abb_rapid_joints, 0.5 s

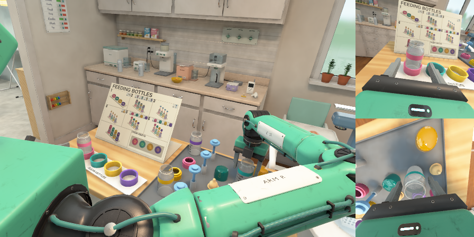R joints 112 67 -120 88 -82 81 -139, 589 -523 81, 0 0 -100, -40 -91 0, 72. L joints 38 63 -70 131 147 41 92, 556 187 72, 91 -40 -10, -41 -91 -1, 76. Torso joints 618. Base. Camera -109 -344 585, 90 13 -42, 17 -98 6
T_ROB_R: MoveAbsJ [112.0,67.5,-119.9,87.8,-81.5,80.8,-138.7], vmax, fine, tool0;
T_ROB_R: g_MoveTo 72.2;
T_ROB_L: MoveAbsJ [38.0,63.2,-69.6,131.2,147.1,41.4,92.1], vmax, fine, tool0;
T_ROB_L: g_MoveTo 76.0;
Set_torso [617.9];
Set_base [0.0,0.0,0.0];

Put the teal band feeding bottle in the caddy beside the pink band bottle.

T_ROB_R: MoveAbsJ [112.0,67.7,-119.8,88.0,-81.7,80.5,-138.6], vmax, fine, tool0;
T_ROB_R: g_MoveTo 45.3;
Set_base [0.0,0.1,0.0];
